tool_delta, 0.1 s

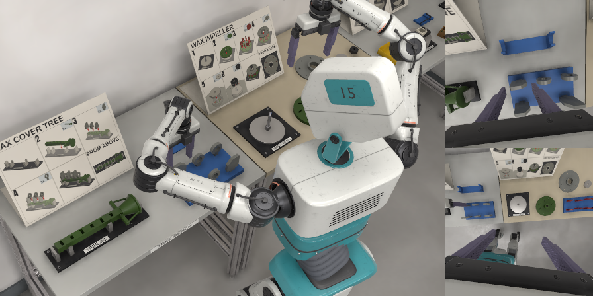R 361 1165 1373, 0 100 0, 89 0 46, 128. L -39 1514 1209, 0 100 0, 77 0 64, 71. Base. Camera 1631, 6 77 64, 100 -7 0

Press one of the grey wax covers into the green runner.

R500500500 L500500502500500500503 B500500500
